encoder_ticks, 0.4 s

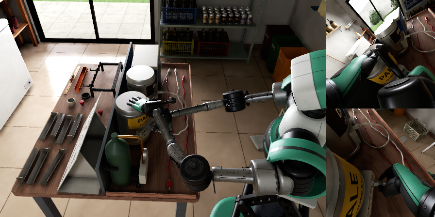R joints 64 -5 -65 44 24 -92 170, 623 -30 92, 59 15 -79, -32 -86 -40, 1, tips 7 38 122, 15 63 126, 7 45 63, -10 43 56, -22 42 50. L joints 79 24 -76 69 68 -47 11, 651 21 221, 15 -10 -98, -80 57 -18, 30, tips 55 -104 74, 27 -143 97, 3 -155 100, -17 -145 97, -40 -123 85. Torso joints 359. Base. Camera 182 769 1080, 33 -66 -68, -90 -45 0
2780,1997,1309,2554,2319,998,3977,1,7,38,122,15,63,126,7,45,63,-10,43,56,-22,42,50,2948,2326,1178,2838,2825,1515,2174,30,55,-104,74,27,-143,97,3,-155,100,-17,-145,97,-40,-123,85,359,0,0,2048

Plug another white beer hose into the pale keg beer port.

2789,1983,1310,2519,2317,1023,3967,0,18,64,111,21,29,111,7,45,62,-10,43,56,-21,42,50,2948,2301,1169,2800,2864,1480,2125,15,55,-104,74,28,-139,102,16,-124,123,-16,-141,102,-40,-123,85,359,0,0,2048
